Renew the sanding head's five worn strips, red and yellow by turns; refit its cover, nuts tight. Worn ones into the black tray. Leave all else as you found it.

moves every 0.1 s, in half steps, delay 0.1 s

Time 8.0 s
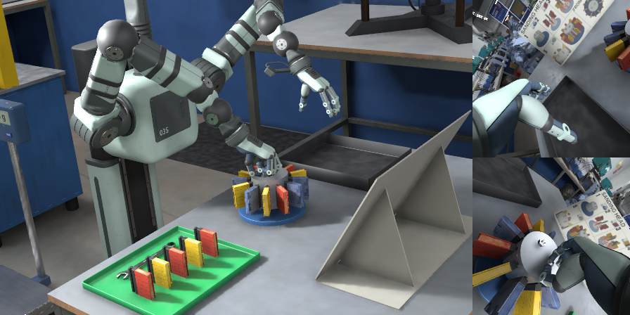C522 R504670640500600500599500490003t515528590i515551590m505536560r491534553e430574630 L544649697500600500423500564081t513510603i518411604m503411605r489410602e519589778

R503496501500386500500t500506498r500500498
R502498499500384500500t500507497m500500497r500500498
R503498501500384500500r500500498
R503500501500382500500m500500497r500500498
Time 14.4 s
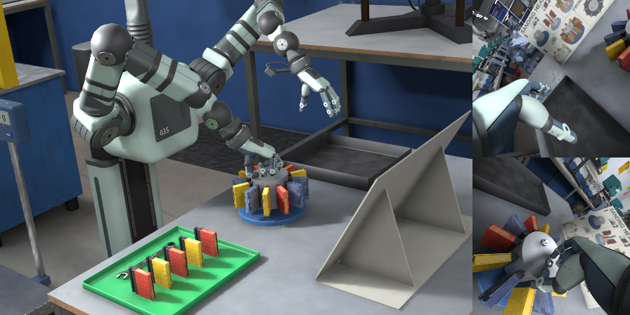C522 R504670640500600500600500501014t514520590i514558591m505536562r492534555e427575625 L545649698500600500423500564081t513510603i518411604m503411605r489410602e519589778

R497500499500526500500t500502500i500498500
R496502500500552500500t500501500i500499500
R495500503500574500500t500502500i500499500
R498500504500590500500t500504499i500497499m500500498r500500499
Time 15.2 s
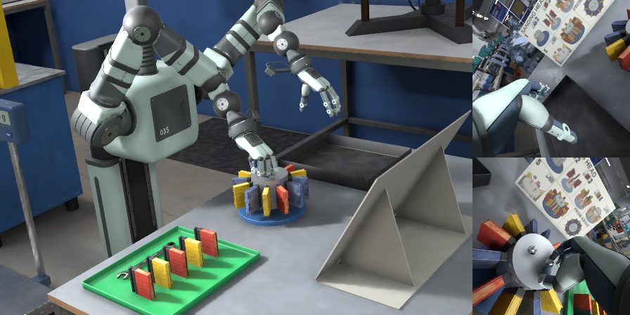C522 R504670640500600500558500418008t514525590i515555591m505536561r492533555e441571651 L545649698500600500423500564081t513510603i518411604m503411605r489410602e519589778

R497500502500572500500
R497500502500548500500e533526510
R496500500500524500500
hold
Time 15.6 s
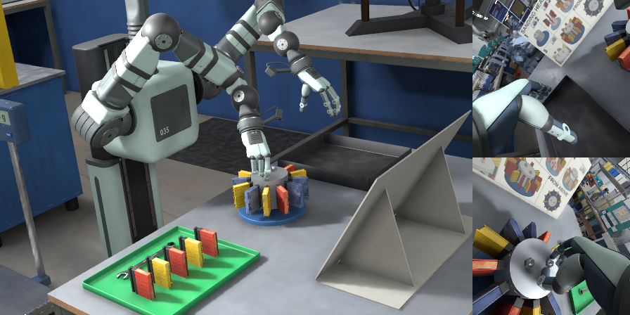C522 R504670641500600500514500401012t514522590i515557591m505536563r492533556e450578657 L545649698500600500423500564081t513510603i518411604m503411605r489410602e519589778

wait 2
Ri499501500
hold
R497500499500494500500t500503500i500497500
R499500498500486500500t500505500i500496500
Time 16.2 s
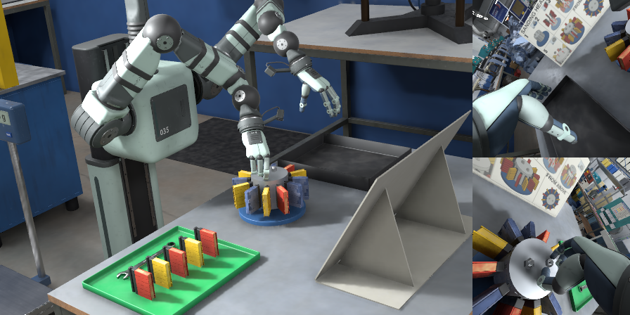C522 R504670641500600500513500401012t514522590i514557591m505536563r492533556e451578657 L545649698500600500423500564081t513510603i518411604m503411605r489410602e519589778

R499500498500482500500i500496500
R497500499502482499500i500501500
R497500499502484499500
R497500499499484498500t500501500
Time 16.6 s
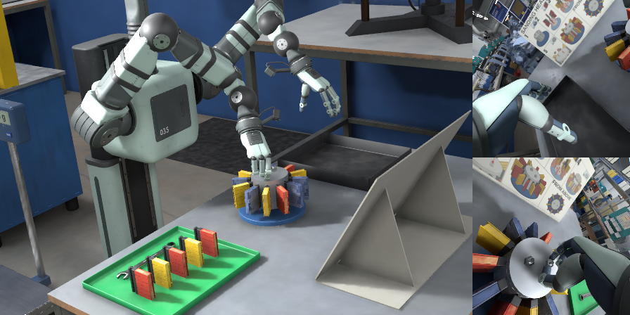C522 R504670640500600500525500403005t515527590i515553591m505536563r492533556e449577655 L545649698500600500423500564081t513510603i518411604m503411605r489410602e519589778

R497500499499476498500t500501500
R497500499500458500500t500502500
R496500498500434500500
R497500495498410501500t500498500
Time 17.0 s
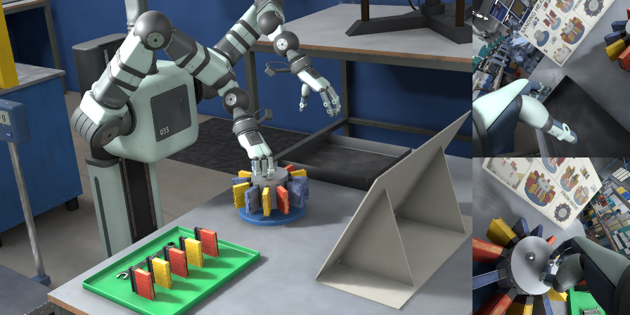C522 R504670641500600500544500410005t515528590i515555591m505536563r492533556e446575651 L545649698500600500423500564081t513510603i518411604m503411605r489410602e519589778

R498500497498398501500t500500499i500498500m500500499r500500499
R498500497500396500500t500503498i501496499m500500497r500500498e432516382
R498500497500394500500t500505497i501495498r500500497
R499500498499394498500t500505498m500500497
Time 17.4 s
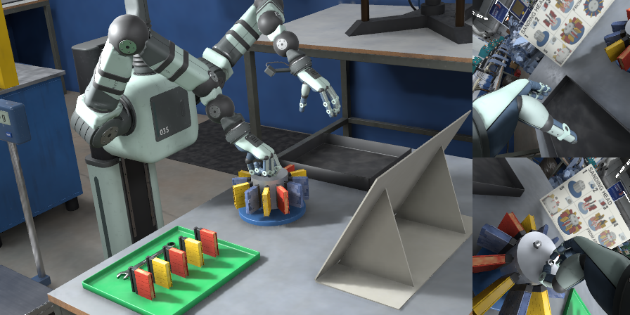C522 R504670640499600500592501461004t515528589i515553590m505536561r492534555e433574632 L545649698500600500423500564081t513510603i518411604m503411605r489410602e519589778

R502498499499394498500i500497499m500500497r500500498
R502498499500392500500r500500498
R500498500500392500500t500504499m500500497r500500498
R501498502500392500500i500496499r500500498
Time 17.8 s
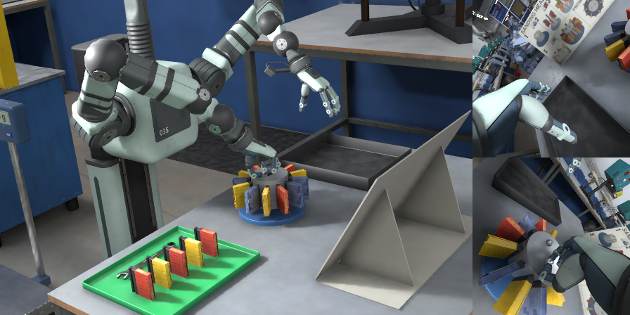C522 R504671640500600499593501537002t515530589i515552590m506536558r492534552e424583615 L544649697500600500423500564081t513510603i518411604m503411605r489410602e519589778

R501498502500394500500t500505498m500500497r500500498
R501498502500394500500i501495499r500501498
R499498503498394501500m500501498r500501498
R499500503498394501500i501495498
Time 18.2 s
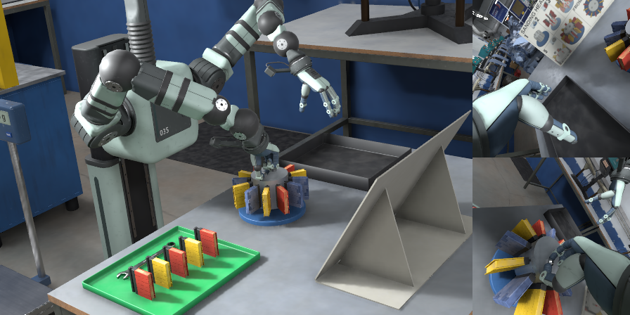C522 R504670640500600500538500592002t515530590i515552591m506536554r492534549e433588615 L545649697500600500423500564081t513510603i518411604m503411605r489410602e519589778

R499500503498394501500t501506498m500501499r500501499
R498500504498394501500r500501499
R497500502498394501500
R495500503498394501500
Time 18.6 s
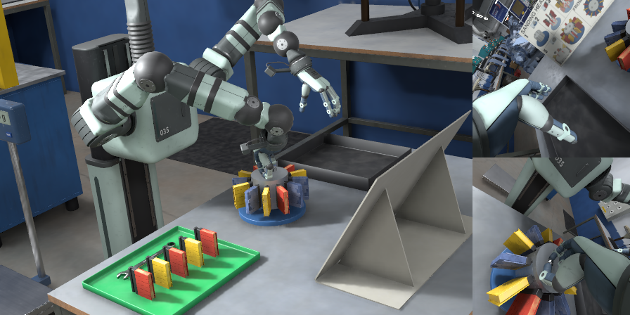C522 R505670640500600500461500592002t515530590i515552591m506538553r491535548e450593626 L545649698500600500423500564081t513510603i518411604m503411605r489410602e519589778

R495500503498400501500
R494500502498414501500e539510568
R494500502500432500500
R496500500499448498500
